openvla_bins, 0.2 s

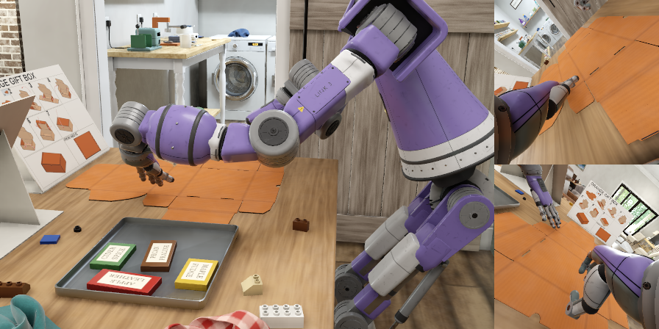R 30 -37 1456, -6 95 29, -99 -11 13, 24, tips 16 20 106, 16 74 107, 6 44 74, -10 40 66. L -233 84 1276, -14 96 25, -11 23 -97, 28, tips 57 -103 74, 27 -140 101, 5 -153 102, -18 -145 97. Base. Camera 1248, 1 -96 -29

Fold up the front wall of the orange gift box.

142 137 114 129 126 129 71 128 128 128 128 128 128 128 128 128 128 128 128 128 147 131 129 129 129 75 128 128 128 128 128 128 128 128 128 128 128 128 128 128 128
